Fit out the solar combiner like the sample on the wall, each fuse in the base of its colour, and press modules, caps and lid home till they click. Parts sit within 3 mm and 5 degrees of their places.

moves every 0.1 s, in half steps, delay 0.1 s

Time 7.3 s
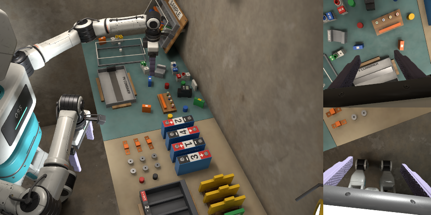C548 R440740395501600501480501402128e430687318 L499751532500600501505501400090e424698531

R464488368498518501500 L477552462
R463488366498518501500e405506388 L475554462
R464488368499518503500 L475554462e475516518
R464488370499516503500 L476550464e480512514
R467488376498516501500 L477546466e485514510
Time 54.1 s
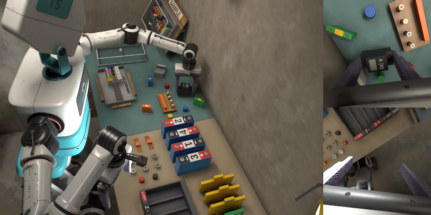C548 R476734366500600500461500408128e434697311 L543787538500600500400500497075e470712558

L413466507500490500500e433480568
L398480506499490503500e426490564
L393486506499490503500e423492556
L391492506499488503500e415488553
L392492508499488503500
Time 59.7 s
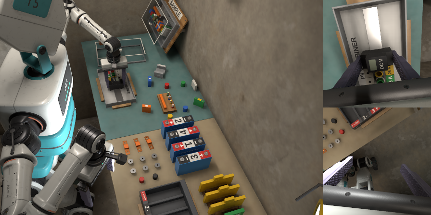C548 R462734367500600500462500407128e421697311 L452792545500600500405500469075e392702584

hold
hold
hold
L500494500
L500486500
L503470501500498500500
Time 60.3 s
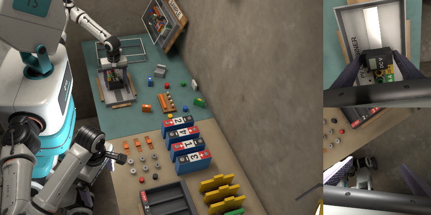C548 R462734367500600500462500407128e421697311 L453790545500600500405500469085e392702584

L516450509500492500500
L535440519500484500505
L560456535501472502500
L582478548501460502500
L595496554500454500500
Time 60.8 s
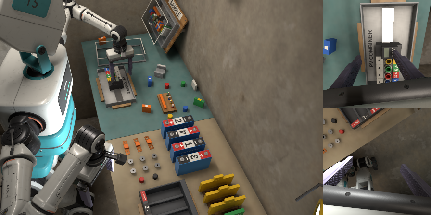C548 R462734367500600500462500407128e421697311 L465778553499600500414499450085e398703584

L597506555499452498500
L598512557500452500500
L598516557502454499500e575514485
L598518557504454499500e578508480
L598518557504452499500
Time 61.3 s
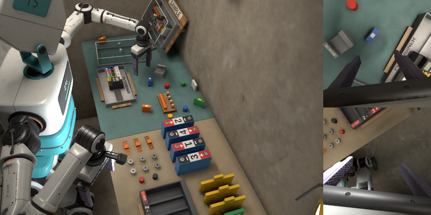C548 R462734367500600500462500407128e421697311 L492781568499600499444499417090e419707580

L596518556501454497500
L588518553501458497500
L563514538504470499500
L539508524504482499500
L518502513
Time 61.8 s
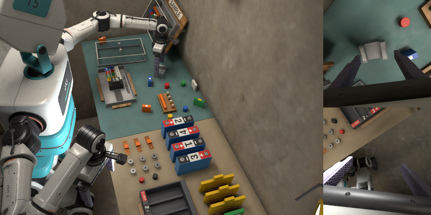C548 R462734367500600500462500407128e421697311 L512785579499600499474499403090e438711571

hold
hold
hold
L499522503502500499500
L500540504
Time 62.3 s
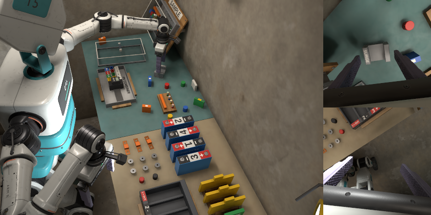C548 R462734367500600500462500407128e421697311 L512786580500600500475500403090e438711571

L500544504
L500536500
L500524500
L500512500499498498476
L500506500
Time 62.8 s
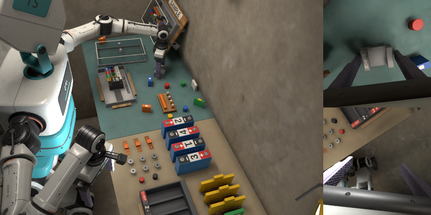C548 R462734367500600500462500407128e421697311 L512795580500600500475500403090e439715570

L500502500500500500500
hold
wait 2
L500498500
L500486500
L499466498
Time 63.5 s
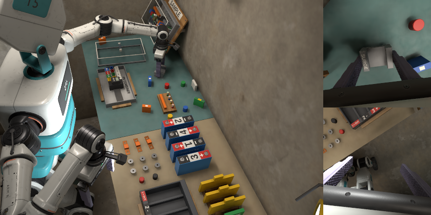C548 R462734367500600500462500407128e421697311 L512794580500600500475500403075e439714570

L493444494500492500500e490472512
L484428487500482500500
L463432469500460500500
L441446451500438500500
L426462438498420501500
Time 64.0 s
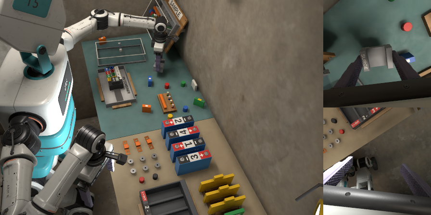C548 R462734367500600500462500407128e421697311 L507779575501600501498501400075e429708576

L418472430496410501500
L415480427496406501500
L414482425498406501500
L413484426498406501500
L413486426496404501500
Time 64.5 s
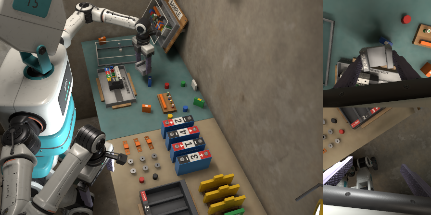C548 R462734367500600500462500407128e421697311 L484772556501600502575500433075e412705582

L413490426496404501500
L415496427496406501500
L422504433498412501500
L433518442498424501500
L456540461496450501500
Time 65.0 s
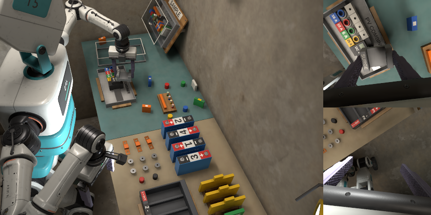C548 R462734367500600500462500407128e421697311 L461771537501600502599499514075e402704584

L478560481498476501500
L493568492498490501500
L499564496
L500546500
L500526500
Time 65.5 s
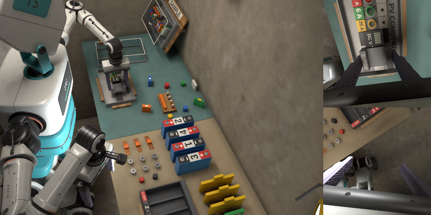C548 R462734367500600500462500407128e421697311 L456787533500600500595500531075e403706584

L500510500
hold
L500500500
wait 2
L499500503
L498504505
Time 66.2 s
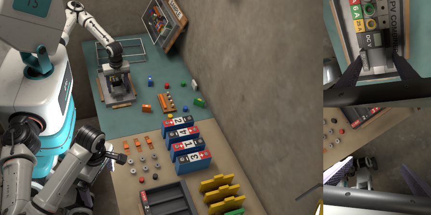C548 R462734367500600500462500407128e421697311 L457789533500600500595500531075e403707584

L498508505
L499512503
L498518501
L500522500
L500528500
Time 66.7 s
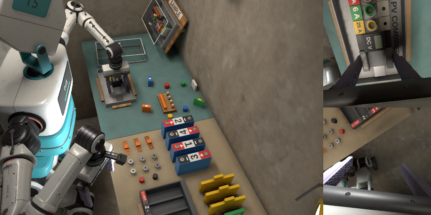C548 R462734366500600500462500407128e421697311 L456792534501600500595499531075e403707584

L500532500
hold
hold
L501512502
L501498502
L500494500
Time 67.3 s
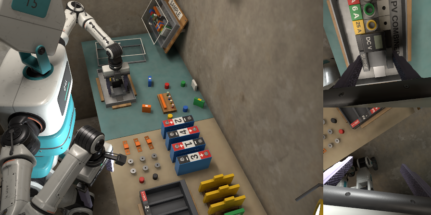C548 R462735366500600500462500407128e421697311 L456792534500600500595499531075e403707584

L500494500500502500500
hold
hold
L500496500500502500510
hold
hold
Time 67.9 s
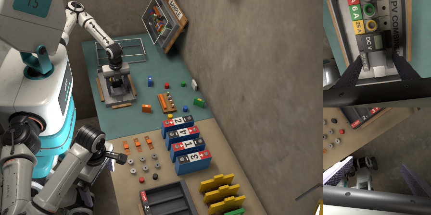C548 R462734367500600500462500407128e421697311 L456792534500600500595500531075e403707584

hold
L498496501
L500486500
L499470503
L496450517500498500500
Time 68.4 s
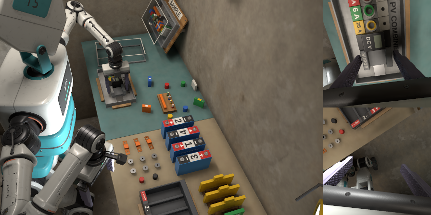C548 R462734367500600500462500407128e421697311 L456787534501600500595499530085e402706584

L489440534500496500472
L479452559501494502500
L473474583501494502500
L471490598500492500500
L466498604500490500500
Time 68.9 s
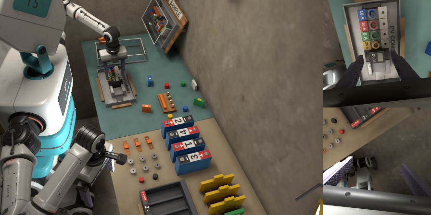C548 R462734367500600500462500407128e421697311 L450778555500600500593500537057e383697583

L465502607500490500500e434480482
L467504606502492499500
L467504606502492499500
L464504605501492502500
L466502604501490502500
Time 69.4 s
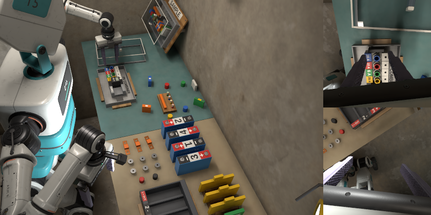C548 R462734367500600500462500407128e421697311 L441779582500600500590500543057e369692579

L467502606502490499500
L467504606502492499500e492500496
L465504607503492501500e498510501
L467502606503490501500
L467502606502490499500
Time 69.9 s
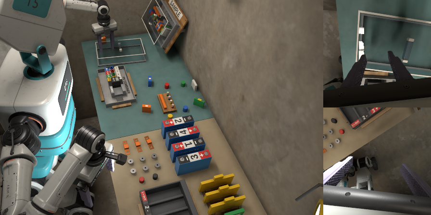C548 R462734367500600500462500407128e421697311 L432779611500600500586500551057e367693578

L466504604500492500500
L466504604501492502500
L471508598503492501500
L475512588502492499500
L483514562
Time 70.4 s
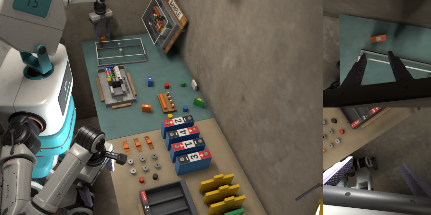C548 R462734367500600500462500407128e421697311 L423781639500600499581500558057e378697582

L490514536503498501500
L495508515
hold
hold
hold
